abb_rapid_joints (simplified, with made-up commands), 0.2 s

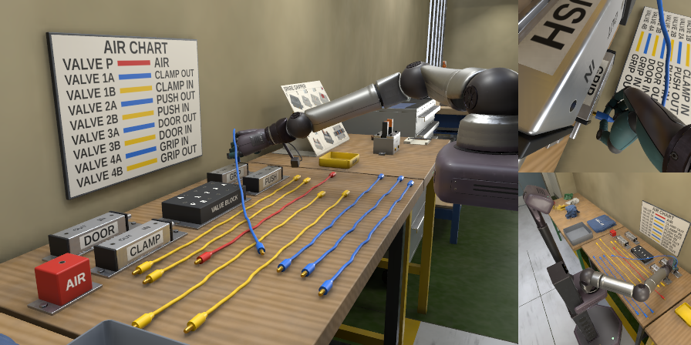R joints 56 87 67 74 -13 -1 -141, 781 -173 69, 81 -38 -44, 42 91 -1, 2, tips 18 34 106, 18 57 108, 7 45 63, -10 42 56, -22 41 51. Torso joints 719. Base. Camera 47 1049 366, 46 -86 -24, -89 -47 -2
MoveAbsJ [55.9,86.9,67.0,74.4,-13.2,-1.1,-141.2], v10, fine, tool0;
g_MoveTo 1.8;
Set_thumb [17.6,34.1,105.9];
Set_index [18.4,57.2,108.1];
Set_middle [6.5,44.6,63.4];
Set_ring [-10.4,41.9,56.1];
Set_little [-21.6,40.9,51.1];
Set_torso [718.6];
Set_base [0.0,0.0,0.0];

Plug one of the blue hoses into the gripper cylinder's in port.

MoveAbsJ [56.0,87.0,67.0,74.4,-13.2,-1.1,-141.2], v10, fine, tool0;
g_MoveTo 0.0;
Set_thumb [21.1,57.6,90.9];
Set_index [23.9,34.2,91.1];
Set_middle [6.5,44.2,63.4];
Set_ring [-10.6,42.2,55.7];
Set_little [-21.6,41.9,51.1];
